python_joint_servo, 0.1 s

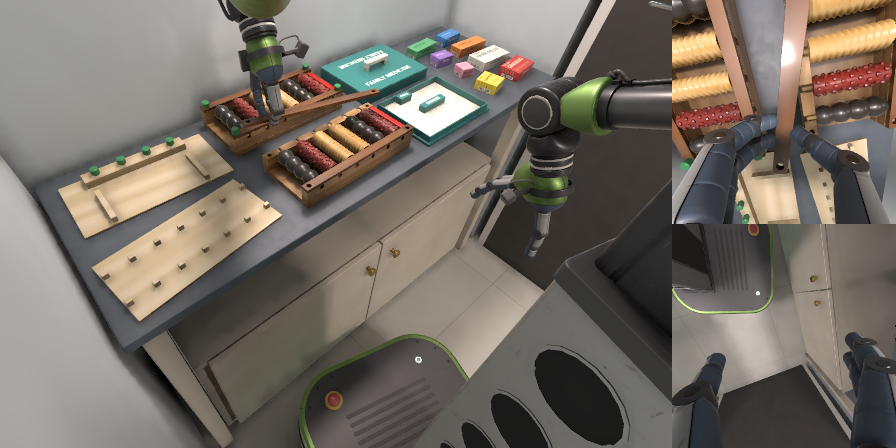R joints -6 -31 92 0 -89 0, 176 -211 804, 21 2 -98, 97 10 21, 126, tips 0 -75 146, 12 74 147, -12 74 147. L joints -10 26 49 9 -113 11, 522 127 902, 1 -3 -100, -100 -2 -1, 11, tips 0 15 144, 12 -14 146, -12 -14 147. Torso joints 835. Base. Camera -121 314 1350, 57 -31 -76, -43 -90 5
right.servo_j([-0.097, -0.548, 1.608, 0.001, -1.546, -0.005])
right.gripper.move(0.126)
right.move_thumb(0.000, -0.075, 0.146)
right.move_index(0.012, 0.074, 0.147)
right.move_middle(-0.012, 0.074, 0.147)
left.servo_j([-0.167, 0.448, 0.849, 0.150, -1.967, 0.184])
left.gripper.move(0.011)
left.move_thumb(0.000, 0.015, 0.144)
left.move_index(0.012, -0.014, 0.146)
left.move_middle(-0.012, -0.014, 0.147)
torso.move(0.835)
base.move(0.000, 0.000, 0.000)

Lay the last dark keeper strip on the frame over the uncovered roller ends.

left.servo_j([-0.147, 0.419, 0.874, 0.324, -1.910, 0.433])
left.gripper.move(0.000)
left.move_thumb(0.000, -0.013, 0.129)
left.move_index(0.012, 0.010, 0.134)
left.move_middle(-0.012, 0.011, 0.135)
